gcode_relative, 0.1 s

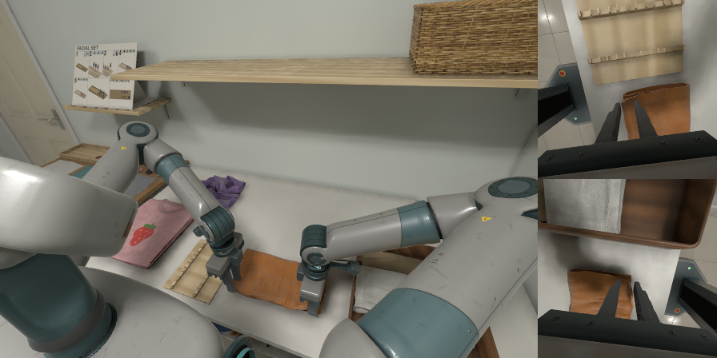R 409 -191 842, 5 0 -100, -100 0 -5, 29. L 398 57 843, 5 0 -100, 100 0 5, 29. Base. Camera 5 -261 1533, 77 34 -54, 36 -93 -7

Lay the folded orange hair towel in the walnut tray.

T1 G91 G1 X2.6 Y0.2 Z1.0 A0.0 B-0.3 C0.0 S42.1
T2 G91 G1 X2.7 Y0.0 Z1.3 A0.0 B-0.2 C0.0 S42.4
